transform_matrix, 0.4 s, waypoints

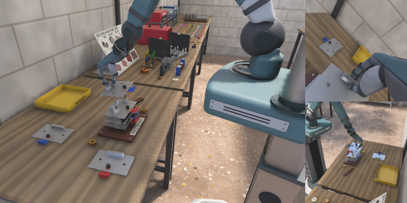R 546 136 194, -5 -6 -100, 95 30 -7, 7, tips 15 37 124, 24 58 126, 7 59 124. Base. Camera -27 687 552, 48 -73 -49, -83 -56 2
matrix: -0.300 0.952 -0.054 0.546 0.953 0.297 -0.057 0.136 -0.038 -0.068 -0.997 0.194; gripper: 0.007; thumb: 0.015 0.037 0.124; index: 0.024 0.058 0.126; middle: 0.007 0.059 0.124
base: 0.000 0.000 0.000

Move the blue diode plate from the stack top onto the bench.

matrix: -0.298 0.953 -0.054 0.626 0.954 0.295 -0.056 0.142 -0.038 -0.068 -0.997 0.204; gripper: 0.000; thumb: 0.017 0.057 0.115; index: 0.022 0.044 0.120; middle: 0.006 0.051 0.121
